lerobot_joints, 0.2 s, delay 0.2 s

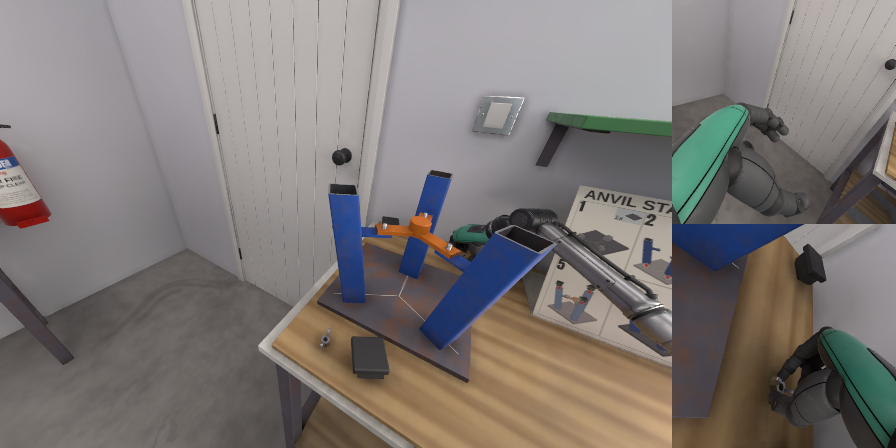R joints 43 66 -14 81 69 -62 -33, 602 -525 27, 12 -29 -95, 91 41 0, 5, tips 15 32 123, 16 60 124, 7 44 65, -10 41 58, -21 40 53. L joints -6 29 72 130 102 -92 29, 339 385 180, 26 -77 -58, -96 -25 -11, 72, tips 15 -4 124, 23 -90 125, 7 -90 126, -10 -40 66, -22 -39 59. Torso joints 150. Base. Head -15 16. Camera 205 -24 412, 83 -25 -50, -25 -97 6
{"right_j1.pos": 42.8, "right_j2.pos": 65.6, "right_j3.pos": -13.6, "right_j4.pos": 81.2, "right_j5.pos": 68.9, "right_j6.pos": -62.1, "right_j7.pos": -33.4, "right_grip.pos": 5, "right_thumb_x.pos": 15.2, "right_thumb_y.pos": 32.4, "right_thumb_z.pos": 123.4, "right_index_x.pos": 15.9, "right_index_y.pos": 60.2, "right_index_z.pos": 124.4, "right_middle_x.pos": 6.7, "right_middle_y.pos": 43.7, "right_middle_z.pos": 65.3, "right_ring_x.pos": -9.7, "right_ring_y.pos": 40.9, "right_ring_z.pos": 57.9, "right_little_x.pos": -21.4, "right_little_y.pos": 40.2, "right_little_z.pos": 52.7, "left_j1.pos": -5.6, "left_j2.pos": 29.1, "left_j3.pos": 71.7, "left_j4.pos": 130.4, "left_j5.pos": 102.1, "left_j6.pos": -91.7, "left_j7.pos": 28.7, "left_grip.pos": 75, "left_thumb_x.pos": 14.9, "left_thumb_y.pos": -3.7, "left_thumb_z.pos": 124.5, "left_index_x.pos": 23.4, "left_index_y.pos": -90.4, "left_index_z.pos": 125.5, "left_middle_x.pos": 6.6, "left_middle_y.pos": -90.0, "left_middle_z.pos": 125.6, "left_ring_x.pos": -9.6, "left_ring_y.pos": -40.3, "left_ring_z.pos": 65.7, "left_little_x.pos": -21.5, "left_little_y.pos": -39.3, "left_little_z.pos": 59.5, "t1.pos": 149.9, "forward.pos": 0.0, "left.pos": 0.0, "turn_left.pos": 0.0, "pan.pos": -14.9, "tilt.pos": 15.9}

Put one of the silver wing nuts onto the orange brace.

{"right_j1.pos": 43.6, "right_j2.pos": 65.8, "right_j3.pos": -13.6, "right_j4.pos": 81.4, "right_j5.pos": 68.9, "right_j6.pos": -63.0, "right_j7.pos": -33.2, "right_grip.pos": 2, "right_thumb_x.pos": 15.2, "right_thumb_y.pos": 35.7, "right_thumb_z.pos": 122.3, "right_index_x.pos": 15.8, "right_index_y.pos": 59.3, "right_index_z.pos": 123.6, "right_middle_x.pos": 6.7, "right_middle_y.pos": 44.8, "right_middle_z.pos": 63.6, "right_ring_x.pos": -10.2, "right_ring_y.pos": 41.4, "right_ring_z.pos": 57.3, "right_little_x.pos": -21.4, "right_little_y.pos": 41.5, "right_little_z.pos": 51.6, "left_j1.pos": -5.6, "left_j2.pos": 29.0, "left_j3.pos": 71.7, "left_j4.pos": 130.4, "left_j5.pos": 102.1, "left_j6.pos": -91.7, "left_j7.pos": 28.7, "left_grip.pos": 75, "left_thumb_x.pos": 14.9, "left_thumb_y.pos": -4.0, "left_thumb_z.pos": 124.5, "left_index_x.pos": 24.2, "left_index_y.pos": -90.5, "left_index_z.pos": 125.5, "left_middle_x.pos": 6.5, "left_middle_y.pos": -90.2, "left_middle_z.pos": 125.6, "left_ring_x.pos": -9.6, "left_ring_y.pos": -40.3, "left_ring_z.pos": 65.8, "left_little_x.pos": -21.0, "left_little_y.pos": -39.0, "left_little_z.pos": 59.5, "t1.pos": 149.8, "forward.pos": 0.0, "left.pos": 0.0, "turn_left.pos": 0.0, "pan.pos": -14.9, "tilt.pos": 16.0}
